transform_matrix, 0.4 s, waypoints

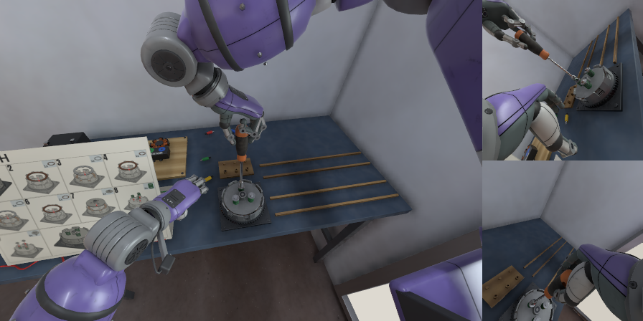R 443 -102 268, 0 0 -100, 9 -100 0, 24, tips 14 27 124, 23 66 125, 6 66 125, -10 43 56. L 408 48 94, 41 -3 -91, -59 75 -29, 70, tips 15 -4 125, 21 -89 125, 4 -89 125, -12 -90 122. Base. Camera 131 -20 540, 65 -17 -74, -25 -97 0
right matrix: 0.996 0.094 0.001 0.443 0.094 -0.996 -0.001 -0.102 0.001 0.001 -1.000 0.268; gripper: 0.024; thumb: 0.014 0.027 0.124; index: 0.023 0.066 0.125; middle: 0.006 0.066 0.125; ring: -0.010 0.043 0.056
left matrix: -0.694 -0.589 0.414 0.408 -0.657 0.754 -0.028 0.048 -0.296 -0.291 -0.910 0.094; gripper: 0.070; thumb: 0.015 -0.004 0.125; index: 0.021 -0.089 0.125; middle: 0.004 -0.089 0.125; ring: -0.012 -0.090 0.122
base: 0.000 0.000 0.000

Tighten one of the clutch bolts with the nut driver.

right matrix: 0.989 0.148 0.001 0.443 0.148 -0.989 0.000 -0.102 0.001 0.001 -1.000 0.267; gripper: 0.028; thumb: 0.014 0.025 0.124; index: 0.024 0.068 0.125; middle: 0.006 0.068 0.125
left matrix: -0.694 -0.589 0.415 0.408 -0.657 0.754 -0.028 0.048 -0.296 -0.292 -0.910 0.094; thumb: 0.015 -0.005 0.125; index: 0.021 -0.090 0.125; middle: 0.004 -0.090 0.125
